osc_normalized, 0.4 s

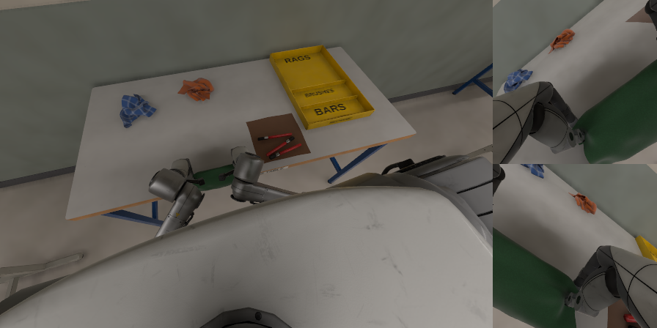R 410 -81 818, -1 0 -100, 100 -7 -1, 0, tips 17 39 135, 19 53 135, 7 47 72, -11 44 63. L 424 121 817, -2 0 -100, -100 7 2, 0, tips 17 -39 134, 19 -54 135, 7 -47 71, -11 -45 62. Base. Camera 111 -19 1462, 42 -14 -90, -31 -95 0

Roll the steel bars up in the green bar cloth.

[0.028, -0.002, 0.031, 0.005, 0.016, 0.000, 1.00, 0.000, 0.000, 0.000, 0.000, 0.000, 0.000, 0.000, 0.007, -0.023, 0.000, 0.013, -0.019, 0.029, 0.002, 0.029, 0.002, 0.009, 0.000, 1.00, 0.000, 0.000, 0.000, 0.000, 0.000, 0.000, 0.000, -0.007, -0.012, 0.000, -0.009, -0.005, 0.000, 0.000, 0.000]
